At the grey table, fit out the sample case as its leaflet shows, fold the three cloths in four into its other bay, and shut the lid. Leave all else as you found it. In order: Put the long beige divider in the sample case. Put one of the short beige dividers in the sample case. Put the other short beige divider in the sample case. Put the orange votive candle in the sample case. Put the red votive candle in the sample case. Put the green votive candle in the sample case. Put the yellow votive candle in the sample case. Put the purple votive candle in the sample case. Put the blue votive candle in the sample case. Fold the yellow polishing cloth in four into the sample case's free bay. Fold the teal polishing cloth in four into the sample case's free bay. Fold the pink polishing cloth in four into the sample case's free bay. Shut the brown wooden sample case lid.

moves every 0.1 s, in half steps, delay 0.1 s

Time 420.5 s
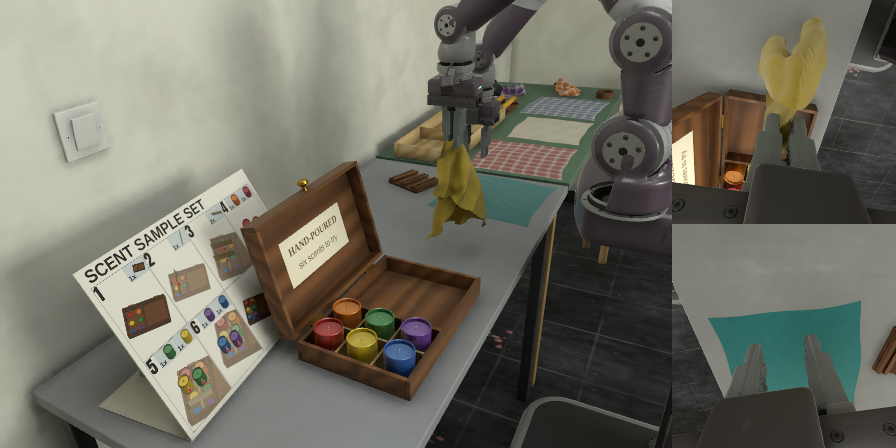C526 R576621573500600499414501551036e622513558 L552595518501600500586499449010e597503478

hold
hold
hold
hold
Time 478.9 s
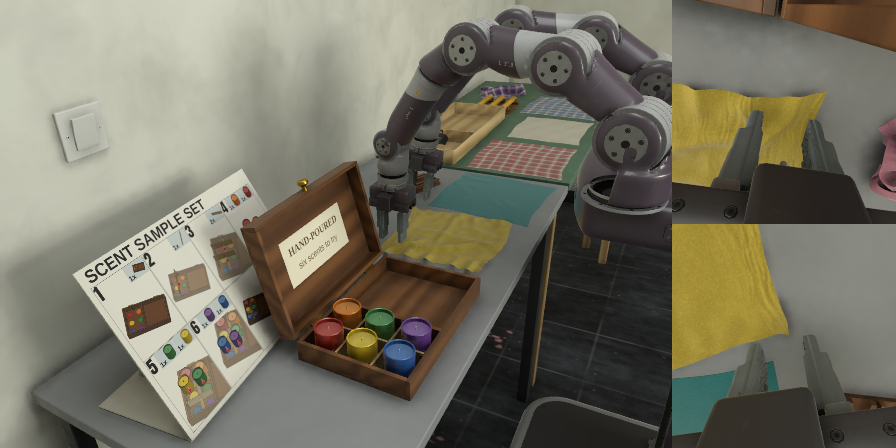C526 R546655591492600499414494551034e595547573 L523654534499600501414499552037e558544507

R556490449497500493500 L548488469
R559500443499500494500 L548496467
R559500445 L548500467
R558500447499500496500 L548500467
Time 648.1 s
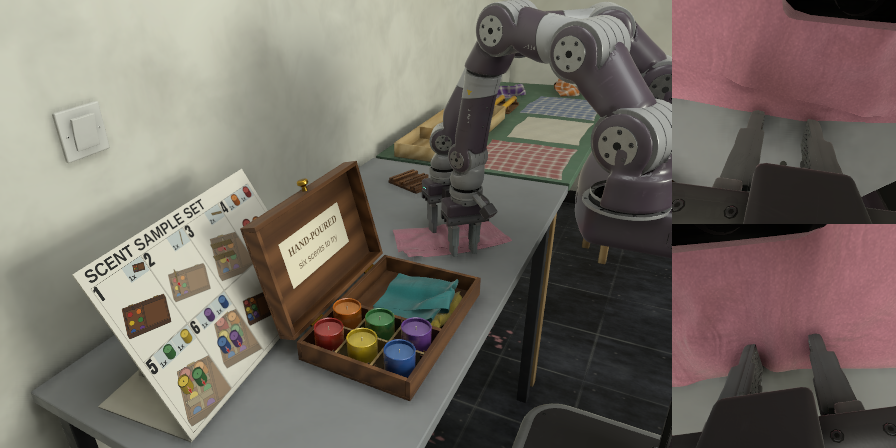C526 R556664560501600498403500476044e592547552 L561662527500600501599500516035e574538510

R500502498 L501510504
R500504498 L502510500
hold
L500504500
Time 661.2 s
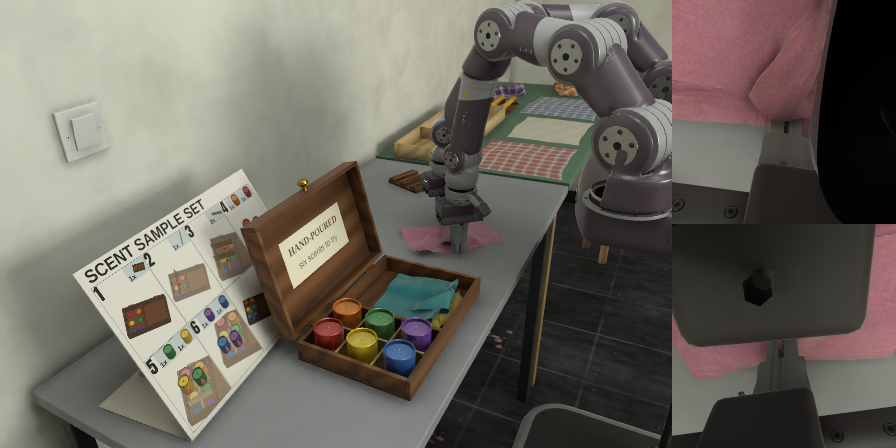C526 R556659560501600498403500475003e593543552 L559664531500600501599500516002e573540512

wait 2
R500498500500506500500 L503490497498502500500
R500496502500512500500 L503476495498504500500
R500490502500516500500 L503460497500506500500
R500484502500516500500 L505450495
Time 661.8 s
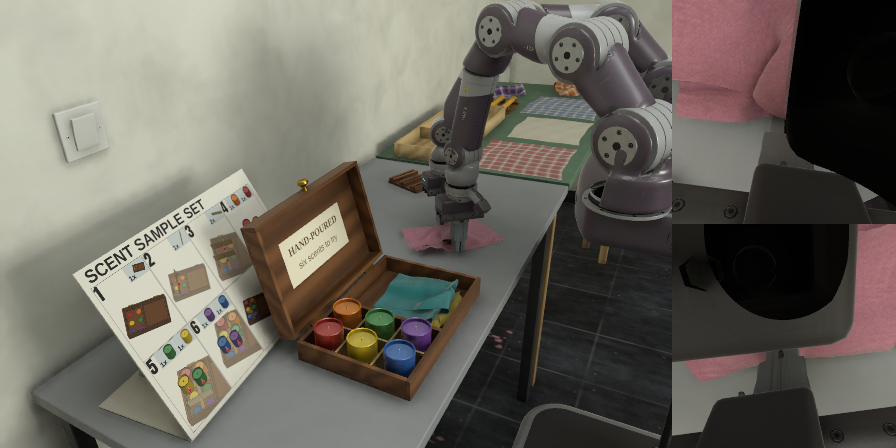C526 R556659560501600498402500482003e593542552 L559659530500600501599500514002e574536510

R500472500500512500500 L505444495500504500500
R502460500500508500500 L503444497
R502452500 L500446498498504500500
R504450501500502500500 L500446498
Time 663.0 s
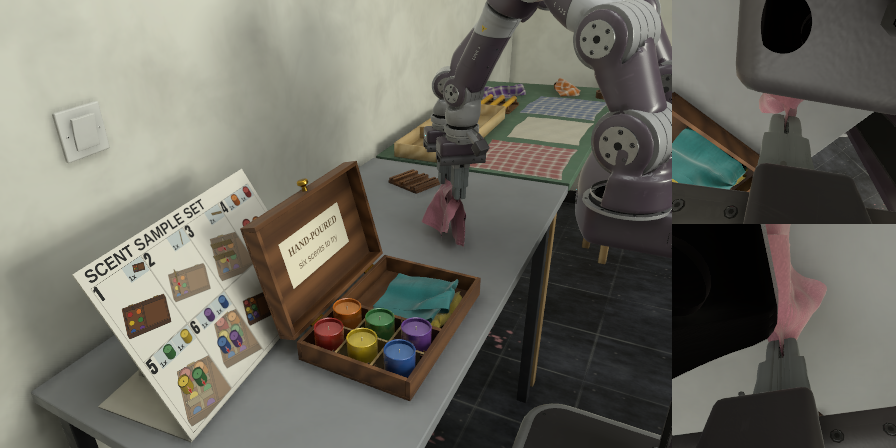C526 R556631560500600498400500495003e604524550 L558627530500600501600500505002e583514496

R502482500 L500482498
hold
hold
hold
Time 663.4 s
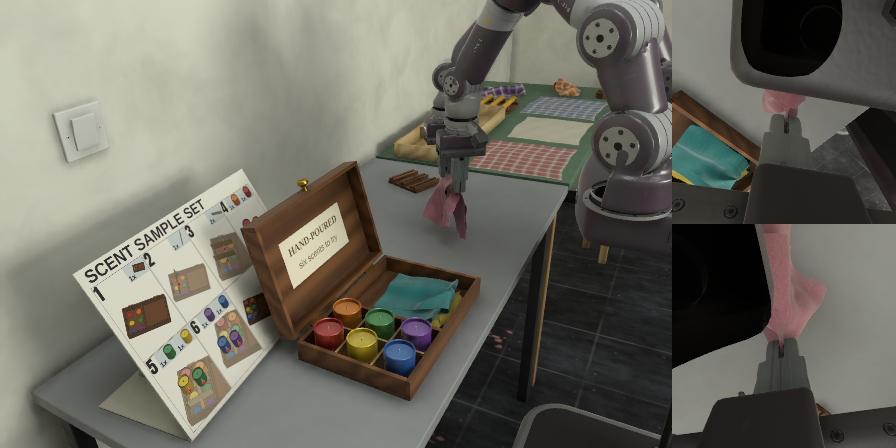C526 R556628560500600498400500496003e605522550 L558625530500600501600500504002e584512494

hold
R502498498
hold
hold
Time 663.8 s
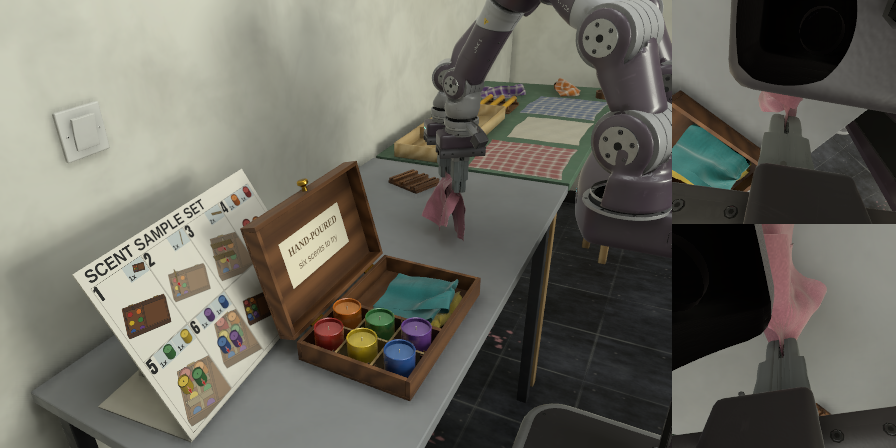C526 R556628560500600498400500496003e606522550 L558625530500600501600500504002e584512494

hold
hold
hold
hold
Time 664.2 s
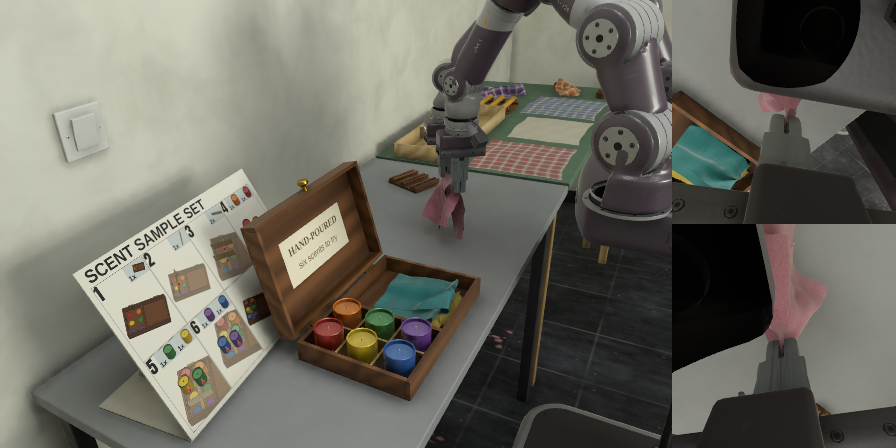C526 R556628560500600498400500496003e606522550 L558625530500600501600500504002e584512494

hold
hold
R497488493500506500500 L491488492500506500500
R495476485500514500500 L481478486500514500500
R491464476500520500500 L470468477500520500500
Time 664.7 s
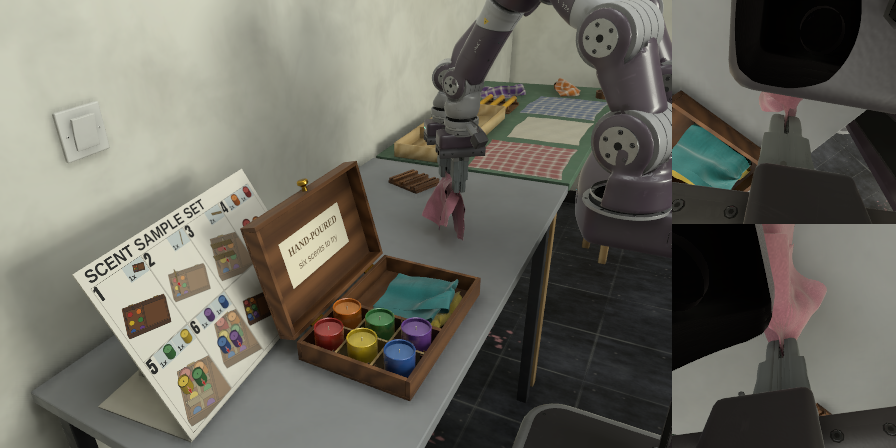C526 R556627560500600498400500498003e606522549 L557624529500600501600500502002e584512494

R490460471500524500500 L463462472500524500500
R485462464500528500500 L458464468500528502500
R483472457500528500500 L452474465500528502500
R478482452498528500500 L451484461500528502500
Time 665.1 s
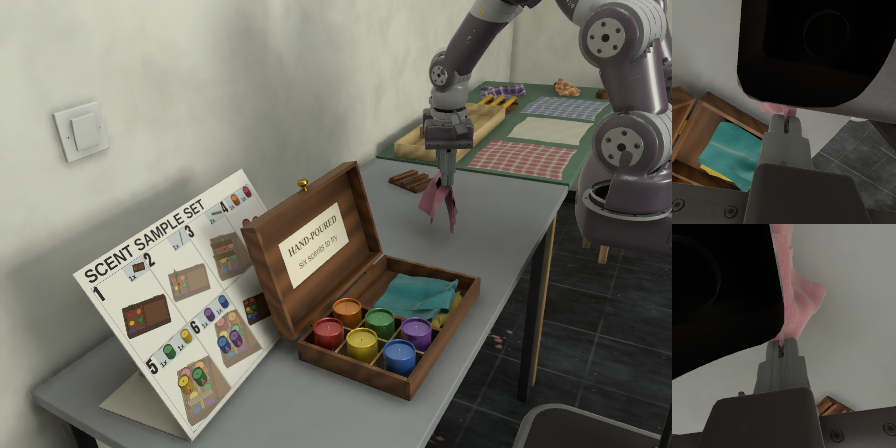C526 R553620554500600498401500515003e607518546 L549617524501600501599500485002e582509488

R476488450498528500500 L450490458500528502500
R476490448500526500500 L450492458498526502500
R476492448500526500500 L452492459498526502500
R480492453500524500500 L455492462500524502500
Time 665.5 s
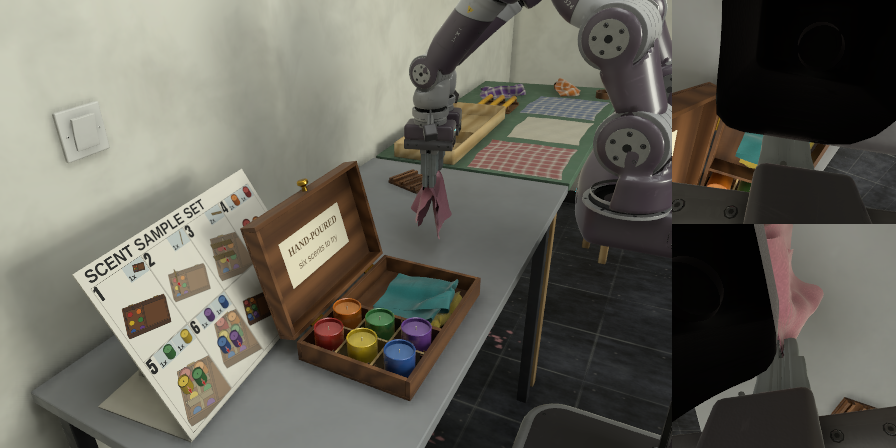C526 R548617544500600499406500534003e605519541 L539615515501600501594500466002e578509484

R482492459498522502500 L461492465500522500500
R486492468498518502500 L469494473500518500500
R491494477500512500500 L479494481500512502500
R497498487500506500500 L490496490500506502500
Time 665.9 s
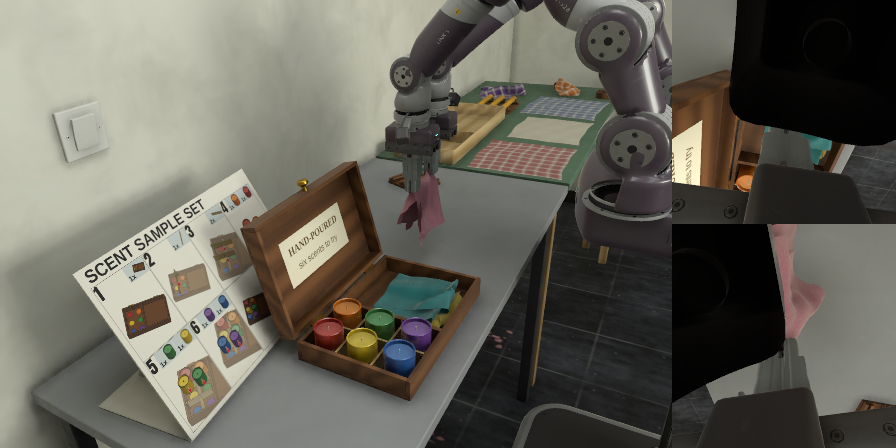C526 R543615534499600498413500550003e603521536 L529614507501600501587499450002e573510480

hold
hold
hold
hold
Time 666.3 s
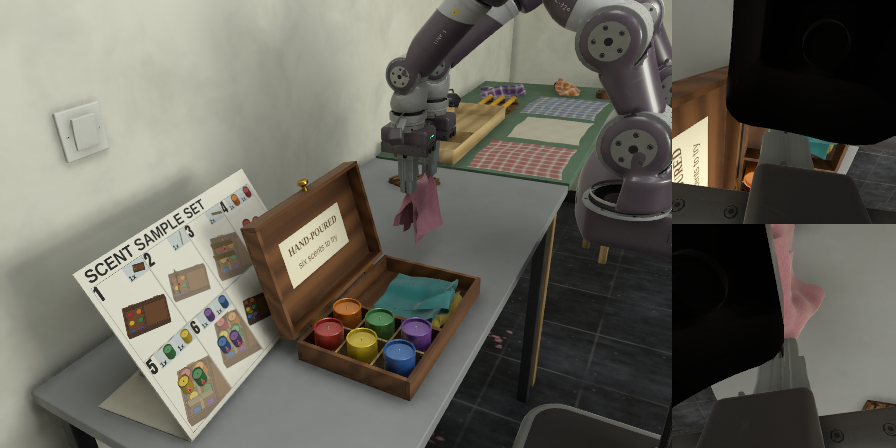C526 R543615533499600498414500551003e603521536 L528613507501600501586500449002e573510480

hold
R503498503 L503498503
hold
hold
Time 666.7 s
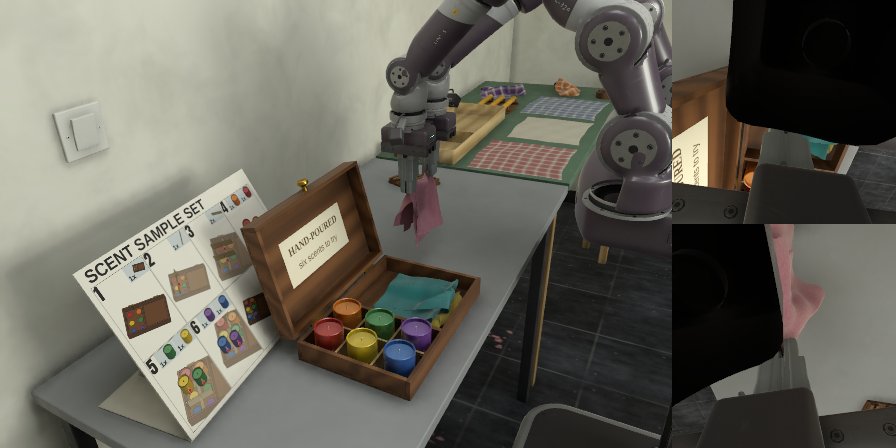C526 R543615533499600498414500551003e603521536 L528613507501600501586500449002e573510480

hold
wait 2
B500501500
B500509500
B501523500
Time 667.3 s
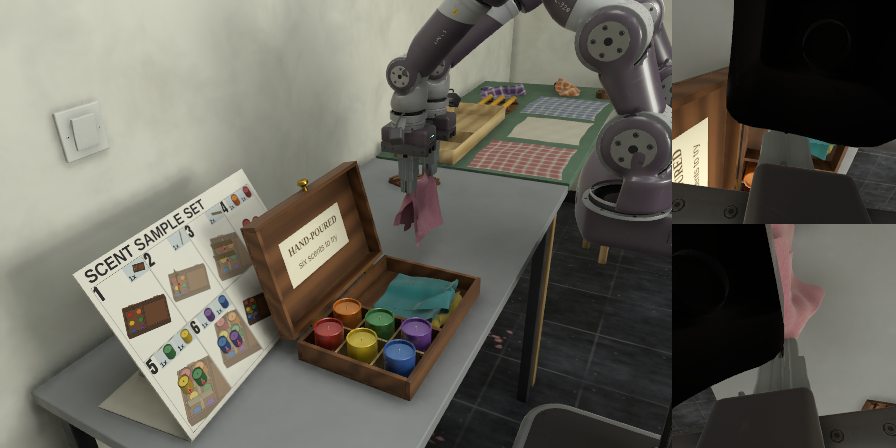C526 R543615533499600498414500551003e602521535 L528613507501600501586500449002e573510479

B501538499
B501550499
B501556499
B501557500
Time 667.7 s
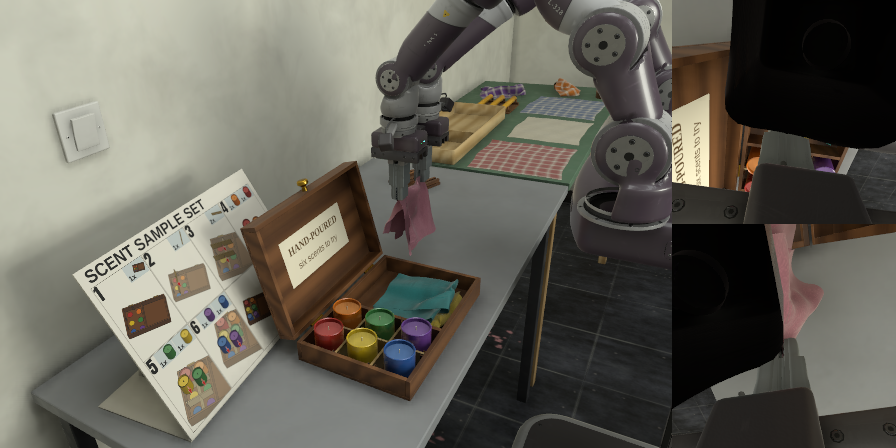C526 R536615522499600498414500551003e595521524 L521613496501600501586500449002e566510468

B501551500
B501540500
B501525499
hold
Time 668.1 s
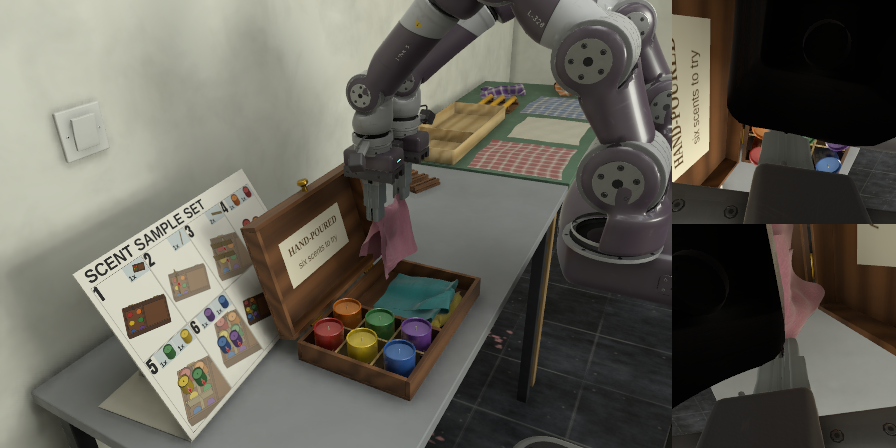C526 R523615502500600499414500551003e583521504 L509614475501600501586500449002e553510448

hold
hold
hold
hold
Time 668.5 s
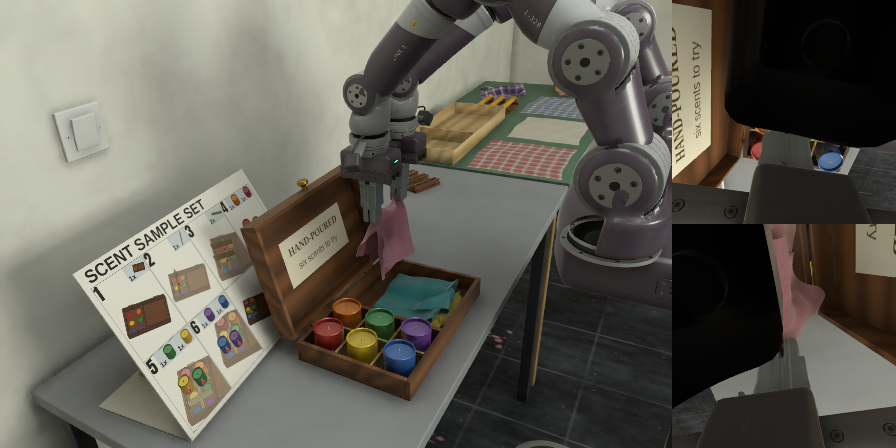C526 R524615503499600498414500551003e583521504 L509613476501600501586500449002e553510448

hold
hold
hold
hold
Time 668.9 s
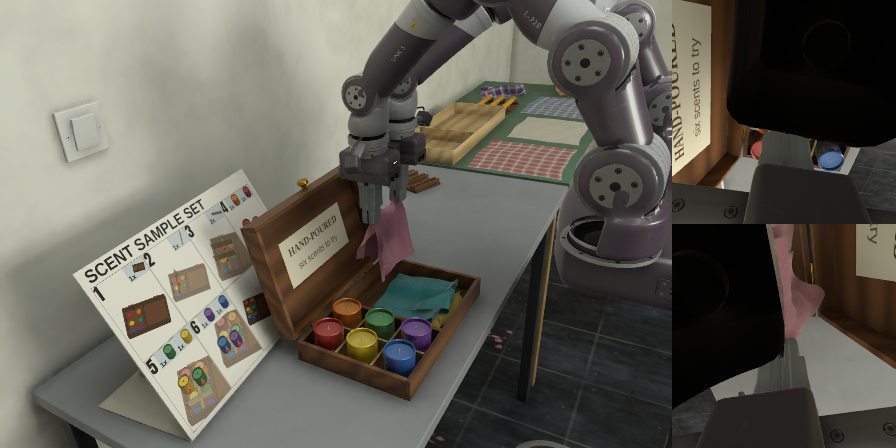C526 R523615502499600498414500551003e583521504 L508613475501600501586500449002e553510448

hold
hold
hold
R494508501505500507500 L491510502505500507500
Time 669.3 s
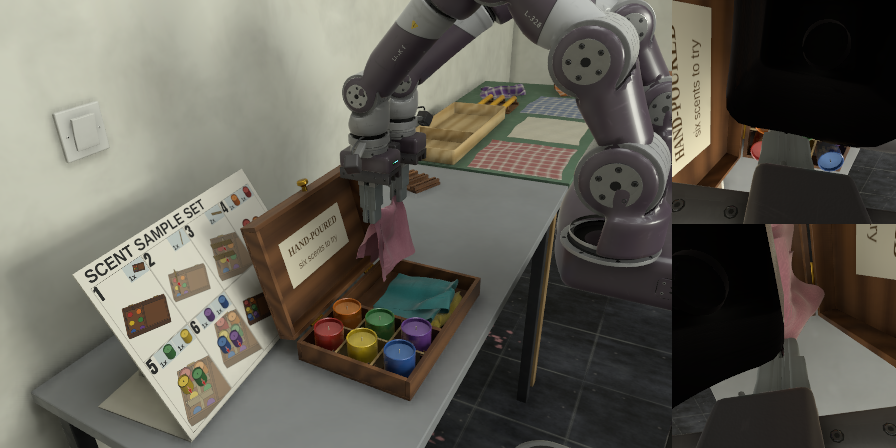C526 R523615502499600498414500551003e583521504 L508613475501600501586500449002e553510448

R485520503509500516500 L481522504509500516500
R481530504512500521500 L477532503512500521500
R479534504512500521500 L477534503512500521500
R483538502511500517500 L483538504511500517500
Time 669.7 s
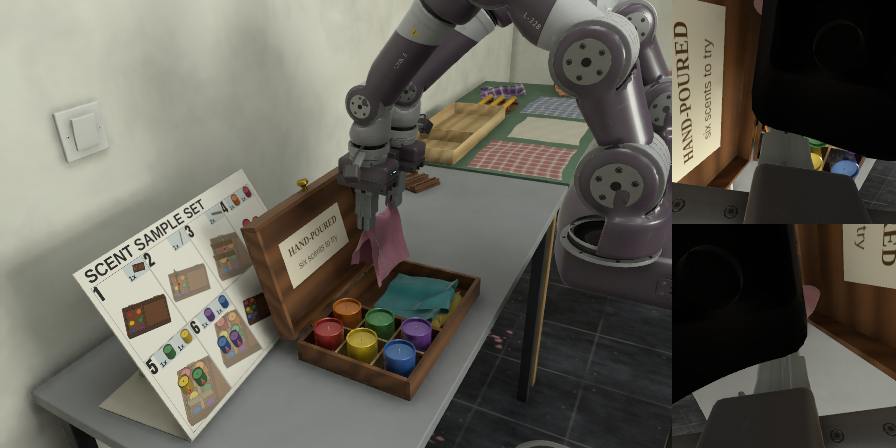C526 R520620502489599505415488551003e583523502 L504619476490599507585512449002e552511448

R491542502508500512500 L489542504508500512500
R502542500504500509500 L500542500504500509500
R511538494503500507500 L511538494503500507500
R525526487 L525526487
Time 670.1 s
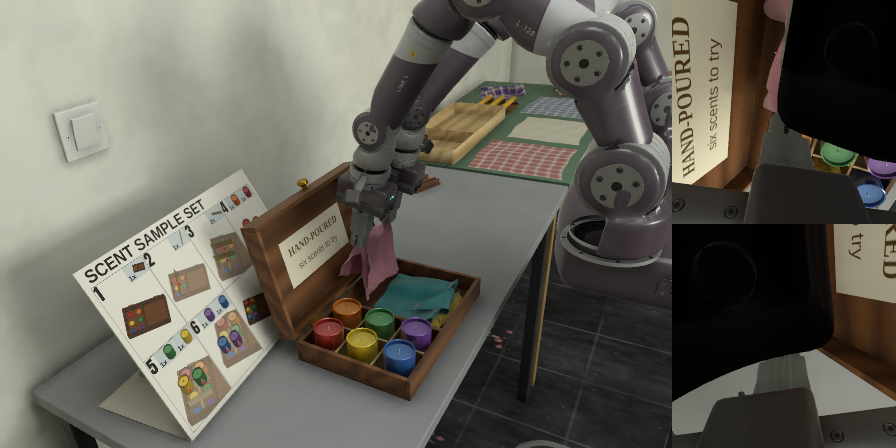C526 R518628503482598509416480550003e581526501 L502627477483598512584520450002e549515449

R535518481 L535518479502500502500
R535512481 L535512481
R528510486 L528508486
R516504493 L514504493
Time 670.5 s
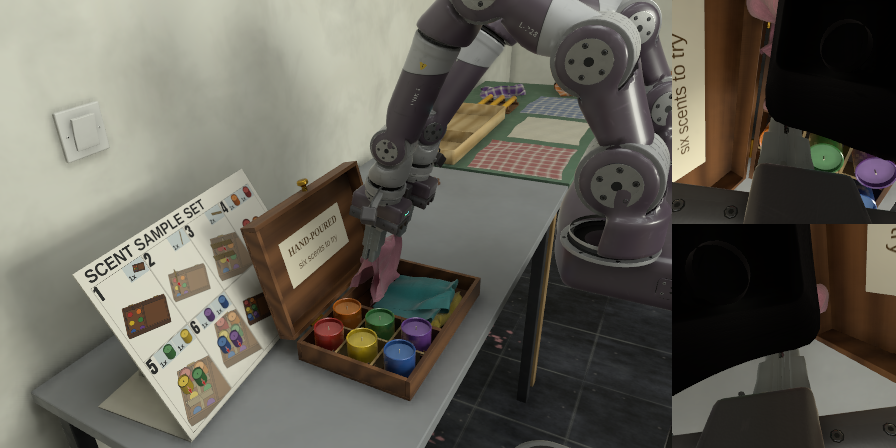C526 R524633499480597510416478550003e583526499 L509632473481597513583523450002e550515449

hold
L502498500
hold
hold
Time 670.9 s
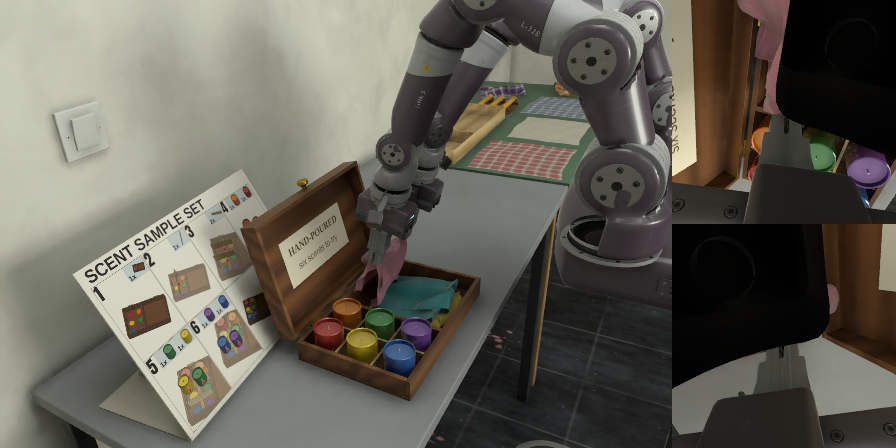C526 R525634498480598510416478550003e583525498 L509632472482597513584522450002e550515449

hold
hold
hold
R511506494498500498500 L511508494497500497500
R521516488495500493500 L523516489495500493500
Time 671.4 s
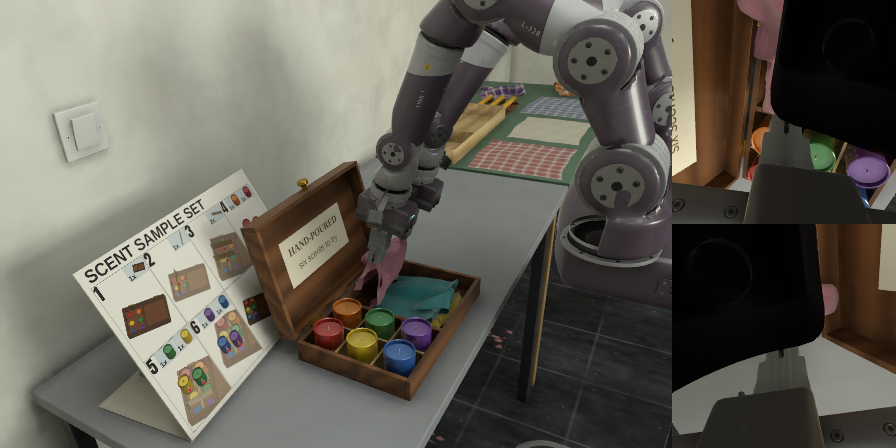C526 R525634498480598510416478550003e583525498 L510632472482597513584522450002e550515449

R530524484494500490500 L530524484494500490500
R532526482492500488500 L533526480492500488500
R535528481492500488500 L533528480492500488500
R535528481492500488500 L533528480492500488500
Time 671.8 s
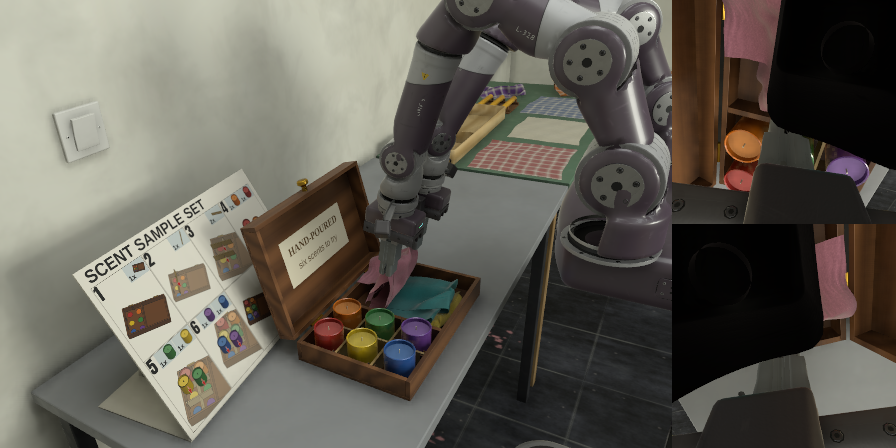C526 R531639495488599505415487551003e582527498 L516638469489599508585513449002e548517450

R532528482494500490500 L533530480494500490500
R530530482496500491500 L532530482495500493500
R530530482495500493500 L530532484495500493500
R530530484495500495500 L530532484
